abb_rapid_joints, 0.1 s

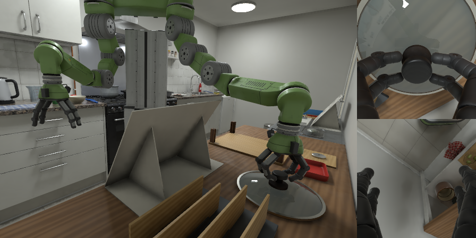R joints 10 -39 71 82 120 148 20, 384 -251 1002, 0 0 -100, 0 100 0, 126, tips 18 -74 147, 18 74 147, -18 74 147, -18 -74 147. L joints 38 42 7 35 149 101 24, 531 542 899, 1 0 -100, -5 100 0, 38, tips 18 27 130, 18 -27 131, -18 -27 130, -18 28 130. Torso joints 838. Base. Camera 1047 226 1192, -97 -1 -22, -2 100 4
T_ROB_R: MoveAbsJ [10.3,-39.5,70.6,81.6,119.9,148.0,19.6], vmax, fine, tool0;
T_ROB_R: g_MoveTo 126.1;
T_ROB_R: Set_thumb [18.4,-73.8,146.7];
T_ROB_R: Set_index [18.4,73.6,146.7];
T_ROB_R: Set_middle [-18.4,73.6,146.7];
T_ROB_R: Set_ring [-18.4,-73.6,146.7];
T_ROB_L: MoveAbsJ [37.5,42.3,6.8,35.5,148.8,101.4,24.1], vmax, fine, tool0;
T_ROB_L: g_MoveTo 38.5;
T_ROB_L: Set_thumb [18.0,27.1,130.0];
T_ROB_L: Set_index [18.4,-27.3,130.7];
T_ROB_L: Set_middle [-18.4,-27.3,130.4];
T_ROB_L: Set_ring [-18.4,27.8,130.2];
Set_torso [837.9];
Set_base [0.0,0.0,0.0];

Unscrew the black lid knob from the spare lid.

T_ROB_L: MoveAbsJ [37.3,42.9,8.1,32.4,148.9,100.3,-6.2], vmax, fine, tool0;
T_ROB_L: g_MoveTo 38.4;
T_ROB_L: Set_thumb [18.0,27.3,129.9];
T_ROB_L: Set_index [18.4,-27.6,130.5];
T_ROB_L: Set_middle [-18.4,-27.5,130.9];
T_ROB_L: Set_ring [-18.4,28.1,129.9];
